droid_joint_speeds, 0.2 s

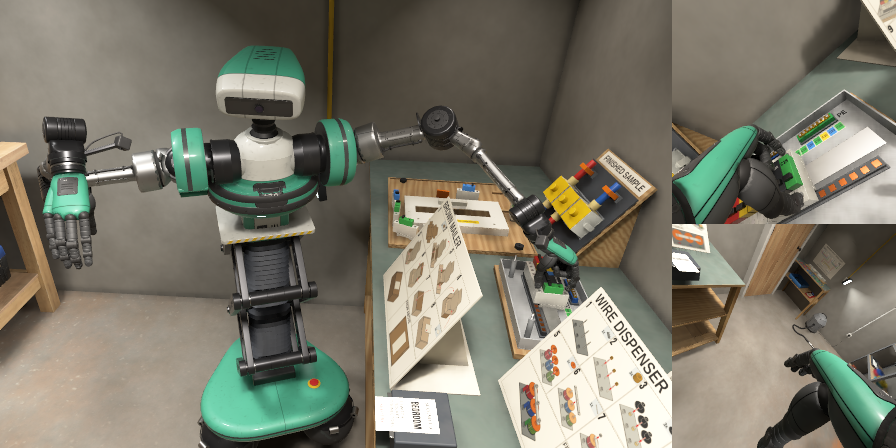R joints 40 85 7 112 86 -94 21, 431 -407 310, 0 0 -100, 100 0 0, 96, tips 15 -12 123, 21 106 124, 4 106 125, -13 107 122, -28 104 102. L joints -36 124 11 69 90 -50 74, 540 639 96, 0 0 -100, -41 -91 0, 38, tips 16 -10 125, 15 -83 126, 7 -44 73, -10 -40 62, -22 -39 56. Torso joints 235. Base. Camera 1343 -194 826, -83 26 -49, 29 96 3

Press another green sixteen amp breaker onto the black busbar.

[-0.02, -0.02, 0.03, 0.00, -0.01, -0.02, 0.00, 0.00, 0.000, 0.000, 0.000, 0.000, 0.000, 0.000, 0.000, 0.000, 0.000, 0.000, 0.000, 0.000, 0.000, 0.000, 0.000, 0.13, 0.00, 0.00, 0.01, 0.02, -0.11, -0.08, 0.61, -0.006, -0.008, 0.000, 0.000, 0.000, 0.000, 0.000, 0.000, 0.000, -0.001, 0.000, 0.005, 0.000, 0.000, 0.000, 0.000, 0.000, 0.000, 0.00]
